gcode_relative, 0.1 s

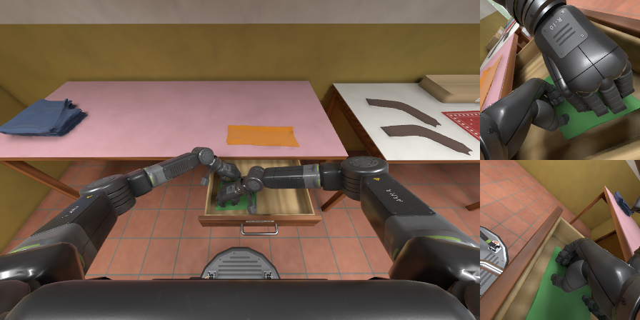R 350 50 730, 1 1 -100, -2 100 1, 26, tips 15 26 124, 21 67 125, 4 67 125, -12 68 121, -28 69 109. L 452 45 730, 0 2 -100, 0 100 2, 26, tips 15 -26 125, 20 -67 125, 4 -67 126, -12 -68 122, -28 -70 109. Base. Head 0 52. Camera 76 0 1413, 61 0 -80, 0 -100 0

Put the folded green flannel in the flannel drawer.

T1 G91 G1 X-0.1 Y2.7 Z0.0 A0.0 B0.0 C0.0 S26.6
T2 G91 G1 X-0.4 Y2.7 Z0.0
